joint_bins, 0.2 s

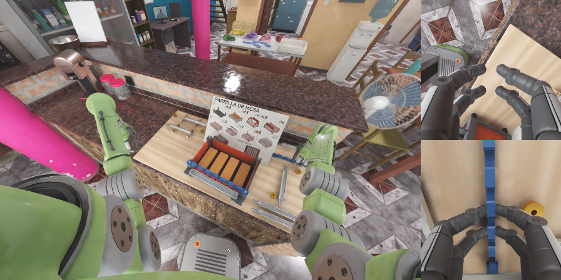R joints 23 35 30 24 145 109 -43, 608 -419 952, 0 0 -100, -97 26 0, 5, tips 18 -10 146, 18 11 146, -18 11 145, -18 -10 146. L joints 36 -5 88 33 66 -155 -136, 443 462 1113, 0 0 -100, 97 24 0, 13, tips 19 15 146, 18 -15 146, -18 -15 147, -18 15 146. Torso joints 832. Base. Camera 110 13 1673, 62 11 -78, 17 -99 0

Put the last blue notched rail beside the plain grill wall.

128 129 128 128 128 128 128 0 128 128 128 128 128 128 128 128 128 128 128 128 128 128 128 128 128 128 128 26 128 128 128 128 128 128 128 128 128 128 128 128 128 128 128 128
